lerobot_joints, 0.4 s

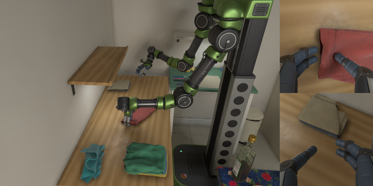R joints 38 13 88 47 -113 22, 561 -411 102, 64 16 -75, 43 -88 19, 40, tips 0 -29 146, 12 28 147, -12 28 146. L joints 6 20 70 48 -102 75, 573 167 23, 1 -16 -99, -23 -96 16, 36, tips 0 27 145, 12 -26 146, -12 -26 146. Torso joints 669. Base. Camera 395 1255 891, 8 -86 -51, -100 -9 -1
{"right_j1.pos": 38.1, "right_j2.pos": 13.1, "right_j3.pos": 88.1, "right_j4.pos": 46.8, "right_j5.pos": -112.6, "right_j6.pos": 21.8, "right_grip.pos": 32, "right_thumb_x.pos": 0.0, "right_thumb_y.pos": -29.2, "right_thumb_z.pos": 145.5, "right_index_x.pos": 11.5, "right_index_y.pos": 28.0, "right_index_z.pos": 146.6, "right_middle_x.pos": -11.5, "right_middle_y.pos": 27.8, "right_middle_z.pos": 146.5, "left_j1.pos": 5.9, "left_j2.pos": 20.1, "left_j3.pos": 69.9, "left_j4.pos": 47.9, "left_j5.pos": -102.3, "left_j6.pos": 74.9, "left_grip.pos": 29, "left_thumb_x.pos": 0.0, "left_thumb_y.pos": 27.3, "left_thumb_z.pos": 145.4, "left_index_x.pos": 11.5, "left_index_y.pos": -26.2, "left_index_z.pos": 146.3, "left_middle_x.pos": -11.5, "left_middle_y.pos": -26.3, "left_middle_z.pos": 146.3, "t1.pos": 668.8, "forward.pos": 0.0, "left.pos": 0.0, "turn_left.pos": 0.0}

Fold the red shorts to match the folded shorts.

{"right_j1.pos": 38.1, "right_j2.pos": 13.1, "right_j3.pos": 88.1, "right_j4.pos": 46.8, "right_j5.pos": -112.6, "right_j6.pos": 21.8, "right_grip.pos": 32, "right_thumb_x.pos": 0.0, "right_thumb_y.pos": -29.6, "right_thumb_z.pos": 145.4, "right_index_x.pos": 11.5, "right_index_y.pos": 28.1, "right_index_z.pos": 146.5, "right_middle_x.pos": -11.5, "right_middle_y.pos": 27.9, "right_middle_z.pos": 146.4, "left_j1.pos": 5.9, "left_j2.pos": 20.2, "left_j3.pos": 69.0, "left_j4.pos": 47.8, "left_j5.pos": -101.8, "left_j6.pos": 74.4, "left_grip.pos": 29, "left_thumb_x.pos": 0.0, "left_thumb_y.pos": 27.2, "left_thumb_z.pos": 145.5, "left_index_x.pos": 11.5, "left_index_y.pos": -26.3, "left_index_z.pos": 146.2, "left_middle_x.pos": -11.5, "left_middle_y.pos": -26.4, "left_middle_z.pos": 146.3, "t1.pos": 668.8, "forward.pos": 0.0, "left.pos": 0.1, "turn_left.pos": 0.0}
